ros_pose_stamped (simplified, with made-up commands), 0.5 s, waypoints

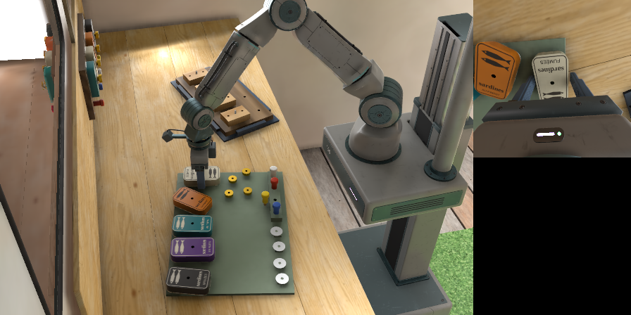R 582 -38 25, -1 -1 -100, -22 -98 1, 72. Base. Camera 767 1180 1174, -17 -73 -66, -97 24 -1
pose: {position: {x: 0.5825, y: -0.0383, z: 0.0253}, orientation: {x: 0.994, y: -0.109, z: -0.003, w: 0.005}}
gripper: {position: 0.0722}
base: {forward: 0.0000, left: 0.0000, turn_left: 0.000}

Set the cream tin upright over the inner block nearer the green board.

pose: {position: {x: 0.5822, y: -0.0386, z: 0.0254}, orientation: {x: 0.994, y: -0.110, z: 0.001, w: 0.004}}
gripper: {position: 0.0562}
base: {forward: -0.0001, left: 0.0000, turn_left: 0.000}
